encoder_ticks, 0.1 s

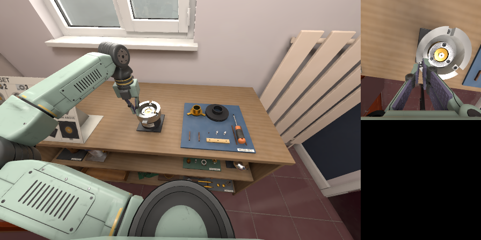R joints -81 105 77 103 73 98 -30, 647 219 128, 0 0 -100, 10 -100 0, 7. Torso joints 593. Base. Camera 235 1 521, 67 1 -74, 1 -100 0
1122,3241,2929,3224,2873,3168,1702,7,593,0,0,2048

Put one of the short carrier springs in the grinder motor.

1121,3241,2929,3225,2873,3168,1702,17,593,0,0,2048
